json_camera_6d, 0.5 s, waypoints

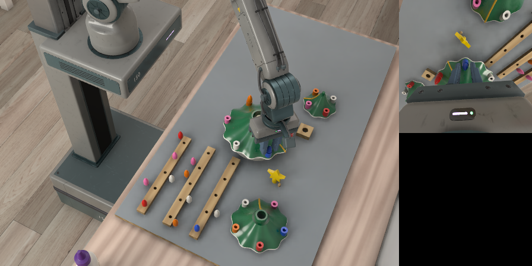R 179 37 1278, 0 58 81, -94 27 -19, 23. Base. Camera 1155, 0 -58 -81
{"arm": {"position": [0.179, 0.037, 1.278], "rotation": [0.333, 0.768, -0.547, -0.943, 0.272, -0.192], "gripper": 0.023}, "base": [0.000, 0.000, 0.000]}

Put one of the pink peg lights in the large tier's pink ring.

{"arm": {"position": [0.142, 0.018, 1.252], "rotation": [0.342, 0.765, -0.546, -0.940, 0.279, -0.197], "gripper": 0.023}, "base": [0.000, 0.000, 0.000]}
